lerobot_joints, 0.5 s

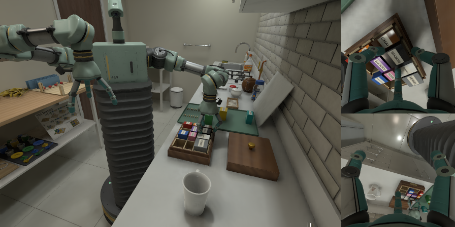R joints 108 33 -86 113 -112 119 86, 422 -121 283, 0 0 -100, -70 71 0, 142, tips 0 -82 146, 71 41 146, -71 41 146. L joints 55 65 -53 114 -146 124 56, 419 370 91, 0 1 -100, 57 83 1, 66, tips 0 41 146, 35 -20 146, -36 -21 146. Torso joints 461. Base. Camera 1082 -7 533, -86 25 -44, 27 96 1
{"right_j1.pos": 108.0, "right_j2.pos": 32.9, "right_j3.pos": -85.9, "right_j4.pos": 112.5, "right_j5.pos": -111.5, "right_j6.pos": 119.3, "right_j7.pos": 86.0, "right_grip.pos": 100, "right_thumb_x.pos": 0.0, "right_thumb_y.pos": -82.3, "right_thumb_z.pos": 146.1, "right_index_x.pos": 71.1, "right_index_y.pos": 41.1, "right_index_z.pos": 146.3, "right_middle_x.pos": -71.4, "right_middle_y.pos": 41.2, "right_middle_z.pos": 146.2, "left_j1.pos": 54.7, "left_j2.pos": 64.6, "left_j3.pos": -53.1, "left_j4.pos": 114.3, "left_j5.pos": -145.5, "left_j6.pos": 124.3, "left_j7.pos": 56.1, "left_grip.pos": 47, "left_thumb_x.pos": 0.0, "left_thumb_y.pos": 40.8, "left_thumb_z.pos": 146.5, "left_index_x.pos": 35.5, "left_index_y.pos": -20.4, "left_index_z.pos": 146.2, "left_middle_x.pos": -35.8, "left_middle_y.pos": -20.9, "left_middle_z.pos": 146.1, "t1.pos": 461.4, "forward.pos": 0.0, "left.pos": 0.0, "turn_left.pos": 0.0}

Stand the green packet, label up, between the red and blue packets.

{"right_j1.pos": 108.0, "right_j2.pos": 32.9, "right_j3.pos": -85.9, "right_j4.pos": 112.7, "right_j5.pos": -111.5, "right_j6.pos": 119.3, "right_j7.pos": 86.1, "right_grip.pos": 100, "right_thumb_x.pos": 0.0, "right_thumb_y.pos": -82.0, "right_thumb_z.pos": 146.0, "right_index_x.pos": 71.1, "right_index_y.pos": 40.9, "right_index_z.pos": 146.4, "right_middle_x.pos": -71.4, "right_middle_y.pos": 41.1, "right_middle_z.pos": 146.3, "left_j1.pos": 48.5, "left_j2.pos": 78.5, "left_j3.pos": -48.8, "left_j4.pos": 123.7, "left_j5.pos": -135.2, "left_j6.pos": 116.1, "left_j7.pos": 48.9, "left_grip.pos": 32, "left_thumb_x.pos": 0.0, "left_thumb_y.pos": 33.6, "left_thumb_z.pos": 145.5, "left_index_x.pos": 28.2, "left_index_y.pos": -16.4, "left_index_z.pos": 145.8, "left_middle_x.pos": -29.0, "left_middle_y.pos": -16.4, "left_middle_z.pos": 145.2, "t1.pos": 461.5, "forward.pos": -0.1, "left.pos": -0.1, "turn_left.pos": 0.0}
